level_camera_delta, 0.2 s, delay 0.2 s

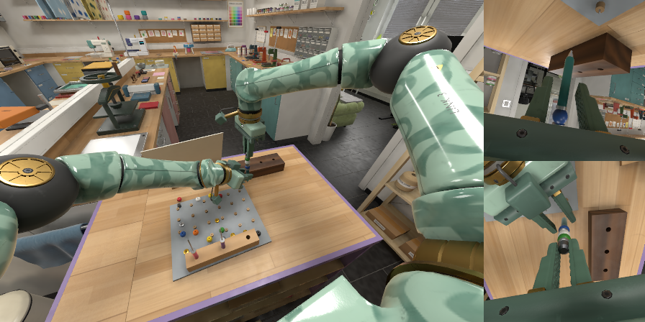R 22 334 437, 0 100 0, -45 0 90, 13. L 15 432 429, 58 57 58, -71 0 71, 30. Base. Head -25 41. Camera 552, 0 65 76, 100 0 0

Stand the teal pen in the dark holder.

R513500526500470500487 L442475446500501500500 B500500500
